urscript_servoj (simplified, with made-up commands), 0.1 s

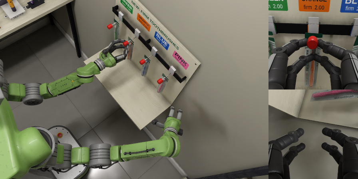R joints 36 12 63 49 85 -119 -9, 631 -388 263, 67 38 -64, 55 32 77, 36, tips 18 -26 147, 18 26 146, -18 26 147, -18 -26 147. L joints -28 -12 51 83 -37 -46 142, 664 27 321, 100 2 6, 2 -100 0, 14, tips 18 13 144, 18 -17 146, -18 -3 145, -18 6 145. Torso joints 743. Base. Camera 176 -468 1389, 32 24 -92, 76 -64 10
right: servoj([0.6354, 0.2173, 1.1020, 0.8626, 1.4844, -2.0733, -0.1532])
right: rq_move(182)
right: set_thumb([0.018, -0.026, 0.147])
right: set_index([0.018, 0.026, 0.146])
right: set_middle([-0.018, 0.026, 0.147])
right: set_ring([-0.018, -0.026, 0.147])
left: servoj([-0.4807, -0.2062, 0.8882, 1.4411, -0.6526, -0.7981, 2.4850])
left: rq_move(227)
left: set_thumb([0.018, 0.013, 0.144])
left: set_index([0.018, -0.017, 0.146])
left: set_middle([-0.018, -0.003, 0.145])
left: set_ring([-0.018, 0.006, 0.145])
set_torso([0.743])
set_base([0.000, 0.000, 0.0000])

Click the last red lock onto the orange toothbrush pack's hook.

right: servoj([0.6306, 0.2306, 1.0885, 0.8538, 1.4752, -2.0642, -0.1605])
right: set_index([0.018, 0.026, 0.147])
right: set_ring([-0.018, -0.027, 0.147])
left: servoj([-0.4634, -0.1635, 0.8814, 1.3946, -0.6355, -0.7855, 2.4711])
left: rq_move(255)
left: set_thumb([0.019, -0.019, 0.124])
left: set_index([0.018, 0.033, 0.109])
left: set_middle([-0.018, 0.041, 0.104])
left: set_ring([-0.018, -0.039, 0.105])
